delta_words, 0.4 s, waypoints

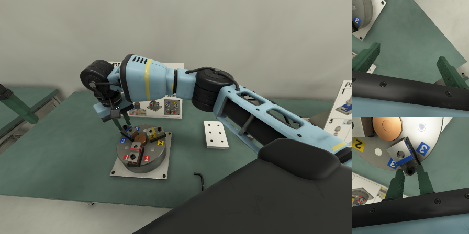R -211 364 309, -1 100 1, -74 0 -67, 25. L -401 204 168, 0 100 -1, -90 0 -44, 110. Base. Head -26 46. Camera 507, 0 72 70, 100 0 0

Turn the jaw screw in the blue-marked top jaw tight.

R down 7 ccw 35 L right 1 up 1 tipaway 0 B500500500 E501500
